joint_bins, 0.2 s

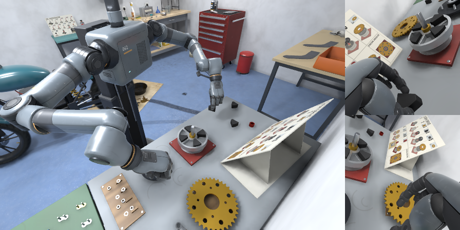R joints -8 78 10 110 96 -63 -28, 500 -420 190, 0 0 -100, 77 64 1, 20, tips 17 21 124, 26 72 125, 6 44 75, -13 40 66. L joints 35 61 -51 119 65 -48 1, 523 101 102, 1 -4 -100, -53 85 -4, 12, tips 16 -27 124, 25 -66 125, 6 -45 65, -13 -42 59. Torso joints 732. Base. Camera 689 -622 668, -39 65 -66, 88 47 -6

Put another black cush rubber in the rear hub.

128 128 128 128 128 128 128 54 128 128 128 128 128 128 128 128 128 128 128 128 125 114 125 137 81 113 184 0 128 128 128 128 128 128 128 128 128 128 128 128 128 128 128 128
